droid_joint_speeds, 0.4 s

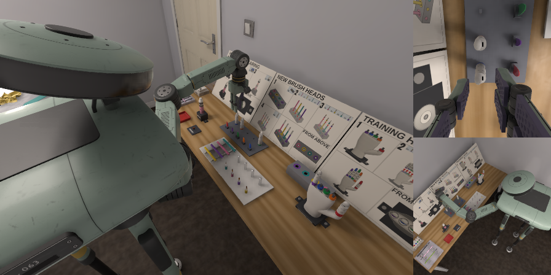R joints -68 102 82 78 79 101 85, 741 275 129, -1 0 -100, -99 12 0, 30. Torso joints 603. Base. Camera 123 -383 723, 40 63 -67, 81 -58 -7

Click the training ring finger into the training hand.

[0.00, -0.04, 0.04, -0.01, 0.04, -0.04, 0.02, 0.75, 0.000, 0.000, 0.000, 0.000]
